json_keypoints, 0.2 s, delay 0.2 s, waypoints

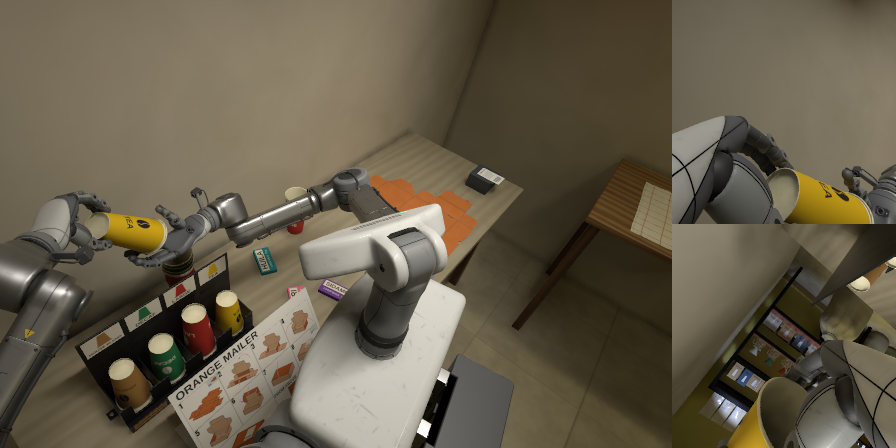R 614 -60 492, 10 71 70, 9 69 -72, 104, tips 9 -9 133, 25 112 135, 6 112 136, -11 111 132. L 611 23 578, 8 -62 -78, -73 50 -47, 50, tips 13 -17 134, 26 -82 136, 7 -84 135, -11 -45 62. Base. Camera 17 325 1164, 28 -67 -69, -87 -48 12
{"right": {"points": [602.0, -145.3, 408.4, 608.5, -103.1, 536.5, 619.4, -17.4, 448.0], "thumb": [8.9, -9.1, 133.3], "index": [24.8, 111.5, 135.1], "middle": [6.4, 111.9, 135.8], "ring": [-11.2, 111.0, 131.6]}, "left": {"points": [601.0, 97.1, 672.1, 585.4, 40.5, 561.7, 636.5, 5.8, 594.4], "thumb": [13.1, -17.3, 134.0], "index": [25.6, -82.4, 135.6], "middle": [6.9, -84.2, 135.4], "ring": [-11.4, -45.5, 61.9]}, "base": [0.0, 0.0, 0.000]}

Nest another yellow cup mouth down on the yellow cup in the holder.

{"right": {"points": [605.6, -273.3, 418.5, 605.9, -192.1, 526.3, 610.0, -138.5, 415.4], "thumb": [8.5, -9.9, 133.8], "index": [24.6, 112.0, 135.2], "middle": [6.3, 112.7, 135.7], "ring": [-11.2, 113.0, 131.5]}, "left": {"points": [568.3, 43.1, 661.5, 559.6, 5.3, 544.6, 591.4, -33.4, 567.8], "thumb": [12.1, -25.0, 133.0], "index": [25.4, -79.4, 134.6], "middle": [6.9, -82.1, 134.6], "ring": [-11.5, -45.5, 61.8]}, "base": [0.1, 0.1, 0.000]}
